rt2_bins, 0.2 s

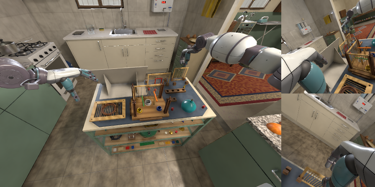R 895 -589 203, -1 1 -100, 99 -12 -1, 30, tips 21 33 153, 30 83 155, 5 83 154. L 647 181 279, 7 -29 -95, -72 65 -25, 119, tips 21 14 152, 30 -130 154, 6 -130 154. Base. Head -14 46. Camera 210 -19 628, 68 -16 -72, -24 -97 0

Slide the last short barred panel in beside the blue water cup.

0 128 128 126 128 128 128 190 128 128 128 128 128 128 128 128 128 128 128 128 128 128 128 0 128 128 128 128 128 128 128 128 128 128 128 128 128 128
